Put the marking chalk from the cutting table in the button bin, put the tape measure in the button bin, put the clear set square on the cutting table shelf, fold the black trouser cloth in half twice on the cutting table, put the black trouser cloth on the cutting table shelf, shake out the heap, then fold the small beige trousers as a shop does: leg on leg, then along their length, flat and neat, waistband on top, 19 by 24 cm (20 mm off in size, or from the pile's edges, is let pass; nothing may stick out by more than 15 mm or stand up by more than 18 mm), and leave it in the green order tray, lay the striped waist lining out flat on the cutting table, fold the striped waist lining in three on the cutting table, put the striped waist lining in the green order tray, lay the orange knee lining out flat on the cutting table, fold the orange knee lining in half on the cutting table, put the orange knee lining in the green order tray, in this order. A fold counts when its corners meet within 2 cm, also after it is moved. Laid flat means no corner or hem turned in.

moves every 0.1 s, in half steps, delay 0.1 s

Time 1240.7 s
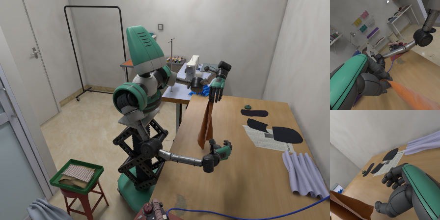C530 R573683472498524597600500502044t515517624i521576625m504576626r487577622l472578610e478687467 L565637515487596476548527583000t515457624i523450626m504451626r487453622l472451610e558651602

R501500510502490500500 L480496504504528498500
R501502508502490500500 L480496504504528498500
R501502506500490500500 L480498502502528498500
R499500508500490500500 L480498502502528498500e502486484
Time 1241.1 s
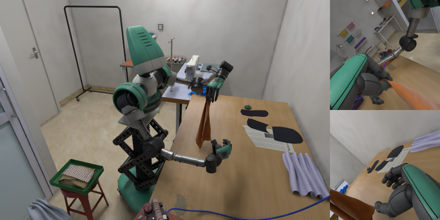C530 R573684474491523597600500509044t515517624i521576625m504576626r487577622l472578610e481685466 L561637516484597481565525572000t515457624i523450626m504451626r487453622l472451610e558649597

R499500510502490500500 L478498502502528498500e505478489
R499502510502490500500 L478498502502528498500e505474493
R501500508502490500500 L478496504502528500500e503472494
R499502508502490502500 L480498504502526500500e503472492
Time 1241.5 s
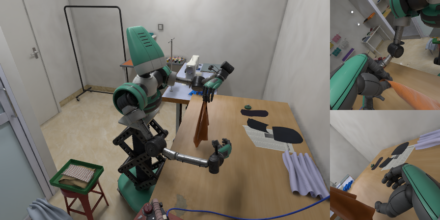C530 R573684476484522596599500517044t515517624i521576625m504576626r487577622l472578610e484683466 L557637517482597486579523557000t515457624i523450626m504451626r487453622l472451610e559645594

R501500506 L484498502502522498500e501476494
R499502506500494500500 L488498501502516498500e501482494
hold
L498498500500504500500
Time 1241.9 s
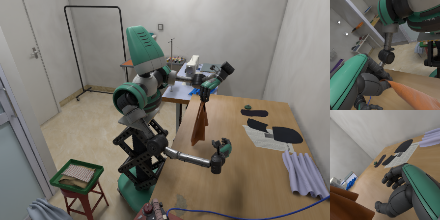C530 R572684477478521595598500522044t515517624i521576625m504576626r487577622l472578610e487681466 L553636518481598490587521544000t515457624i523450626m504451626r487453622l472451610e559640593

hold
L500500500500500500500
hold
hold
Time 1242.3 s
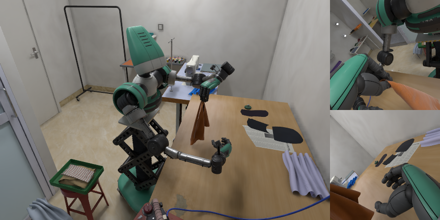C530 R572684478478521595597500523044t515517624i521576625m504576626r487577622l472578610e487681466 L553636518481598491588521543000t515457624i523450626m504451626r487453622l472451610e559640592

hold
hold
hold
hold
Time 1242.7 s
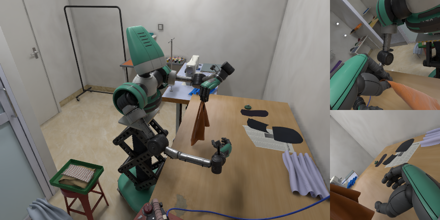C530 R572684477478521595597500523044t515517624i521576625m504576626r487577622l472578610e487681466 L553636518481598491588521543000t515457624i523450626m504451626r487453622l472451610e559640592

hold
hold
hold
hold
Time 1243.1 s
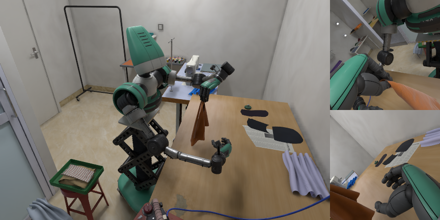C530 R572684477478521595597500523044t515517624i521576625m504576626r487577622l472578610e487681466 L553636518481598491588521543000t515457624i523450626m504451626r487453622l472451610e559640593

hold
hold
hold
hold
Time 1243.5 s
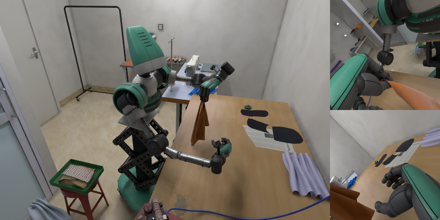C530 R572684477478521595597500523044t515517624i521576625m504576626r487577622l472578610e487681466 L553636518481598491588521543000t515457624i523450626m504451626r487453622l472451610e559640593

hold
hold
hold
hold
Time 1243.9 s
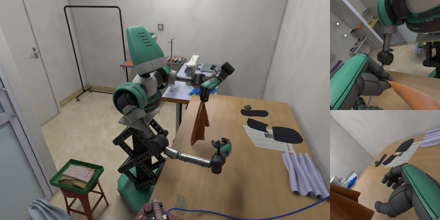C530 R572684477478521595597500523044t515517624i521576625m504576626r487577622l472578610e487681466 L553636518481598491588521543000t515457624i523450626m504451626r487453622l472451610e559640593

hold
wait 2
R500500500500504500500 L506498501500496500500
R500500500502508500500 L515496504500490500500
R498502502502514500500 L523492506500484500500
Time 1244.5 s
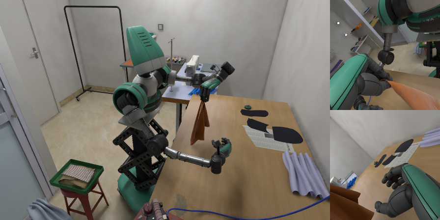C530 R573684477480521596598500521044t515517624i521576625m504576626r487577622l472578610e486681466 L554636518481598490587521545000t515457624i523450626m504451626r487453622l472451610e559640593

R496504504502518500500 L529492507500478500500
R496504502502518502500 L533492507500476500500
R496504502502518502500 L533490509500476500500
R496504502502518500500 L533490507500476500500
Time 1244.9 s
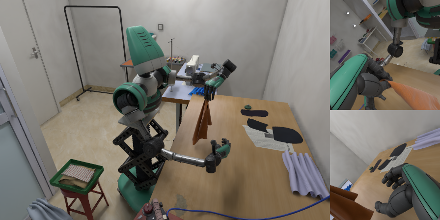C530 R573685478490520598599500510044t515517624i521576625m504576626r487577622l472578610e481687469 L560635519483598488580521556000t515457624i523450626m504451626r487453622l472451610e560640596

R498506502502520500500 L533492507500476498500
R498506504502520500500 L533492507500476498500
R496504504502518500500 L533490507500478500500
R496504502502518500500 L533490507500478500500
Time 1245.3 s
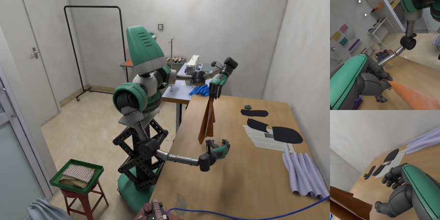C530 R573686479506518598600500494044t515517624i521576625m504576626r487577622l472578610e474693472 L568633520486598485567521571000t515457624i523450626m504451626r487453622l472451610e560639600

R498504502502518500500e467520514 L533490507500476500500
R498504504502518500500e462518506 L533492507500476498500
R497504506502518500500 L533492509500476498500e500490522
R496504504502520500500 L533490507500476500500e500490520
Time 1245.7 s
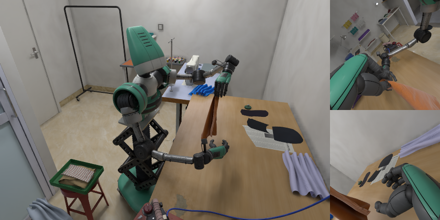C530 R573687479519517597598500481044t515517624i521576625m504576626r487577622l472578610e467697475 L575631521489598483554521581000t515457624i523450626m504451626r487453622l472451610e560637604

R496504504502520500500 L533490507500476500500e500492516
R498506504504518500500e467512510 L533494507500476500500e499494514
R498502504504518498500e462506498 L533490507500476498500
R496504504502518498500 L533492507500478500500
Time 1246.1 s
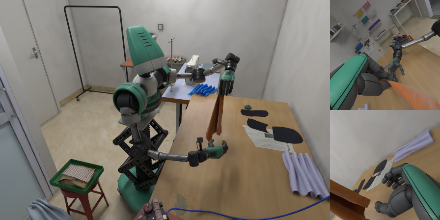C530 R573688480532515593594500467044t515517624i521576625m504576626r487577622l472578610e461700478 L582629523492598481539521590000t515457624i524450626m504452626r487453622l472451610e560635607

R496504504502518500500 L531492505500478500500
R498502504502516500500 L525492505500480500500
R498504502500512500500 L519494504500486498500
R500502502 L510496503
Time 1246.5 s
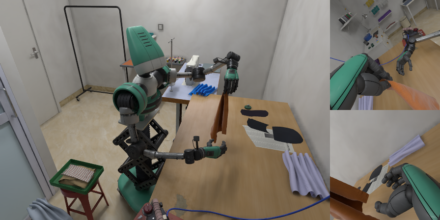C530 R573689481544514589590500456044t515517624i521576625m504576626r487577622l472578610e455702481 L589628524494598480525521594000t515457624i524450626m504452626r487453622l472451610e560634609

L502498502500498500500
hold
hold
hold
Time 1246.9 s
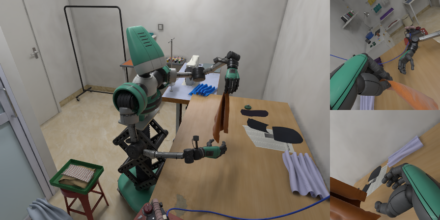C530 R573689481545514588589500455044t515517624i521576625m504576626r487577622l472578610e454702482 L589627524495598480524521595000t515457624i524450626m504452626r487453622l472451610e560634610

hold
hold
hold
hold
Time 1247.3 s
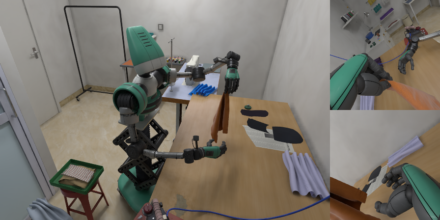C530 R573689481545514588589500455044t515517624i521576625m504576626r487577622l472578610e454702482 L589627524495598480524521595000t515457624i524450626m504452626r487453622l472451610e560634610

hold
hold
hold
hold
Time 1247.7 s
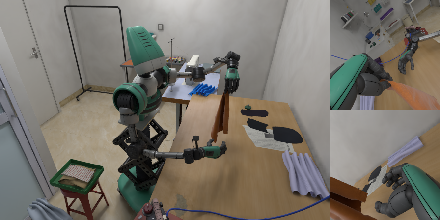C530 R573689481545514588589500455044t515517624i521576625m504576626r487577622l472578610e454702482 L589627524495598480524521595000t515457624i524450626m504452626r487453622l472451610e560634610

hold
hold
hold
hold
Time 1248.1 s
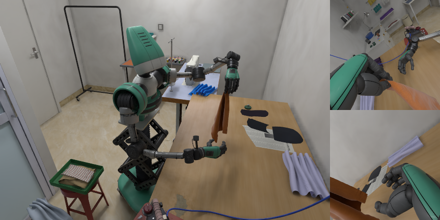C530 R573689481545514588589500455044t515517624i521576625m504576626r487577622l472578610e454702482 L589627524495598480524521595000t515457624i524450626m504452626r487453622l472451610e560634610

hold
hold
hold
hold
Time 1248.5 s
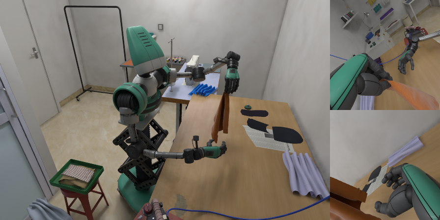C530 R573689481545514588589500455044t515517624i521576625m504576626r487577622l472578610e454702482 L589627524495598480524521595000t515457624i524450626m504452626r487453622l472451610e560634610

hold
hold
hold
hold
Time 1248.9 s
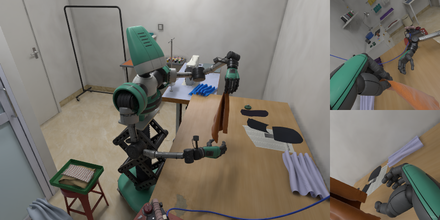C530 R573689481545514588589500455044t515517624i521576625m504576626r487577622l472578610e454702482 L589627524495598480524521595000t515457624i524450626m504452626r487453622l472451610e560634610

hold
hold
hold
hold
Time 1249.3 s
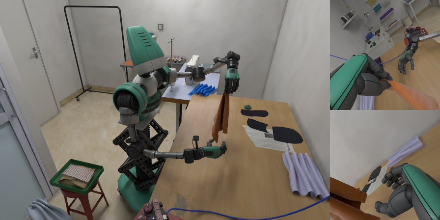C530 R573689481545514588589500455044t515517624i521576625m504576626r487577622l472578610e454702482 L589627524495598480524521595000t515457624i524450626m504452626r487453622l472451610e560634610

hold
hold
hold
hold
